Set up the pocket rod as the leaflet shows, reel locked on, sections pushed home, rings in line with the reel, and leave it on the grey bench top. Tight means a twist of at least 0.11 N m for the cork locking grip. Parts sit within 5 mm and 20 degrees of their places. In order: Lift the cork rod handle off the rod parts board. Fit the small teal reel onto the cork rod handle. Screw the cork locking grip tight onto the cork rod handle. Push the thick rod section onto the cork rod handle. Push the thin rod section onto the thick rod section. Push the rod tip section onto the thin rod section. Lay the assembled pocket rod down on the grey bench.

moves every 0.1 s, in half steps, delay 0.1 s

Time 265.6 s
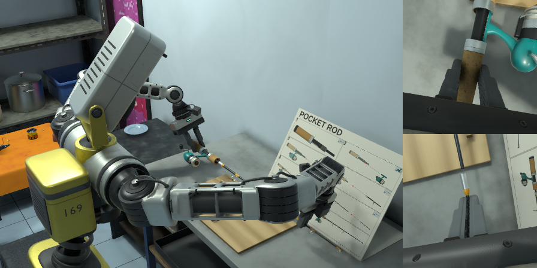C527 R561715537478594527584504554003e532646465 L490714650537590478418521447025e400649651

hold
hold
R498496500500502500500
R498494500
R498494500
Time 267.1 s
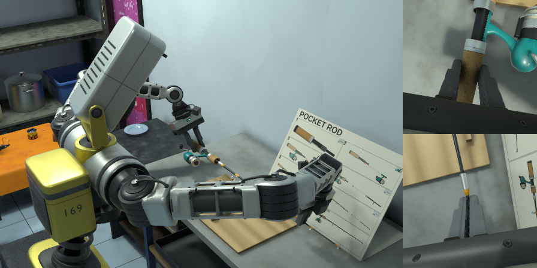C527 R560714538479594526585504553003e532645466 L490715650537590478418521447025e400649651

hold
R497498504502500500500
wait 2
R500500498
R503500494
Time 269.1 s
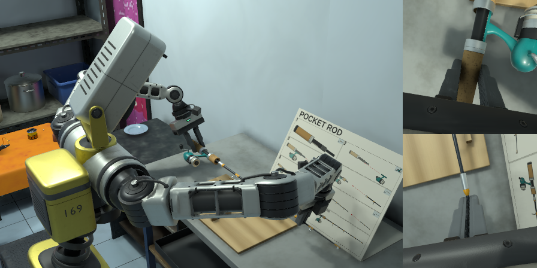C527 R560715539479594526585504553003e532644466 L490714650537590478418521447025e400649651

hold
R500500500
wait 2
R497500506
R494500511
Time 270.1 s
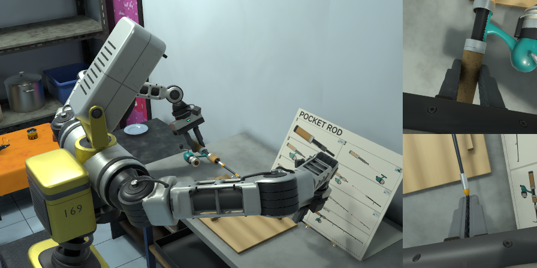C527 R558715542479594526585504553003e533644468 L490714650537590478418521447025e400649651

R486498520
R485498524
R485498526
R483498525
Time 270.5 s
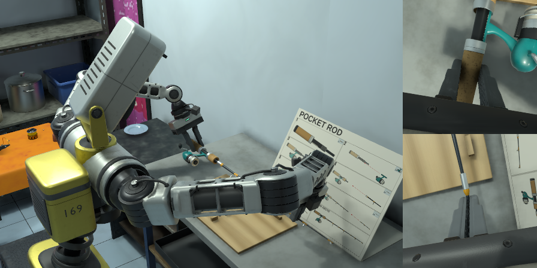C527 R557715544480595525585504553003e533644470 L489715651537590478418521447025e400649651

R483496523
R486496520
R489496512
R495496505
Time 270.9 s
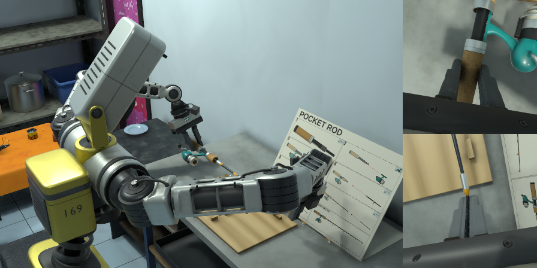C527 R557715545480595525585504553003e533644471 L489715652537591479418521447025e399649651

R501498496
R504498491
R506498489
R509500487
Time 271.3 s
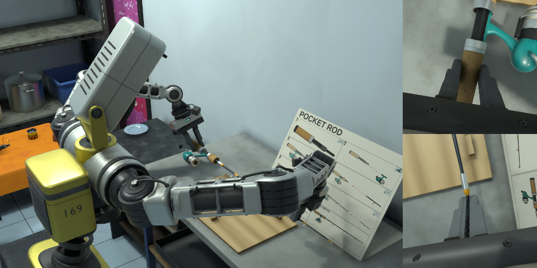C527 R557715543479594526585504553003e533644469 L490715650537590478418521447025e400649651

R506500491
hold
hold
R503500496500500500523
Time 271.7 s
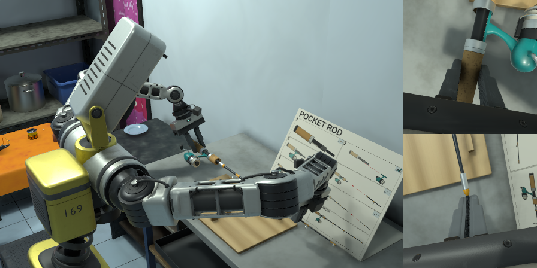C527 R558715542479594527584504553003e533645468 L491714649537590478418521447025e401649651

hold
hold
hold
R500498498
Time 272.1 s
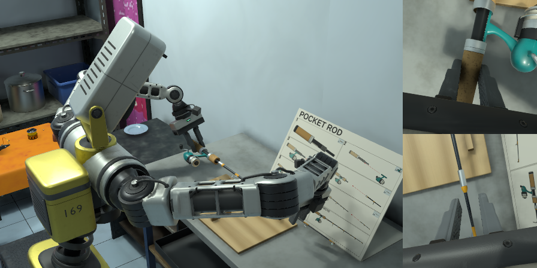C527 R558715541479594527584504553026e532645468 L490714650537590478418521447025e400649651

R500490498
R500478502
R497460506
R492448511e495472503
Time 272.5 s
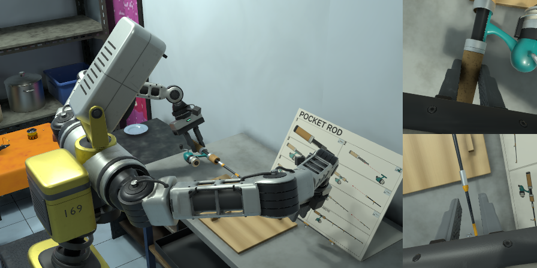C527 R559711541479594527585504553026e532644467 L490714650537590478418521447025e400649651

R483440523 L503500507
R476440538 L507502518
R473444544 L514506533498502502500
R473450544 L521510549498504502500
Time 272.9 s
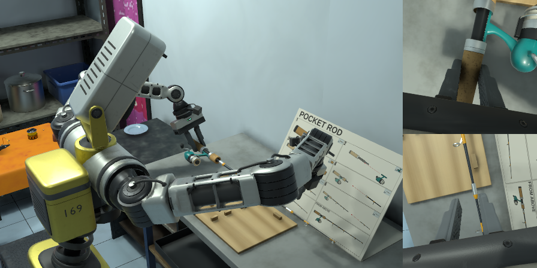C527 R555698547479594526584504553026e531638469 L491715652537590478417521447025e401650651

R479460533 L525514558498504502500
R486476520 L526516564500504502500
R494488511 L527516562500504502500
L524520556500502502500
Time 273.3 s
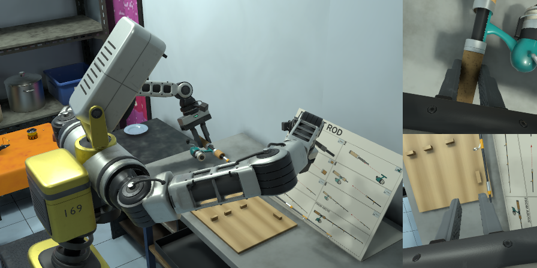C527 R550691554479594526585504553026e531634474 L497718665534591475415518450025e412653650

L517524540500502502500
L510522522
L504516511
L501512504
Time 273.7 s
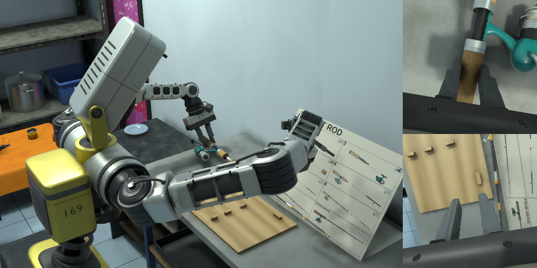C527 R550691554479594527584504553026e531634474 L500723673533591474414517452025e423658647

L500508500
hold
L498500500
hold
hold
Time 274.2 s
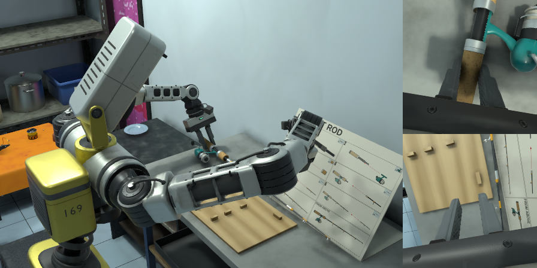C527 R550691554479594527584504553026e531634474 L500725673533591475414518451025e424659647

hold
L500502500
L500506500
L500508498
L500510498
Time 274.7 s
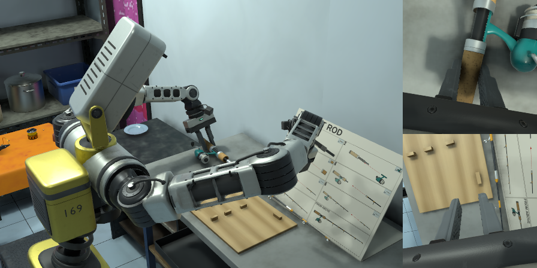C527 R550691554479594527584504553026e531634474 L500726673533591475414517451025e424660647

L500510500
L500506500
L500502500
hold
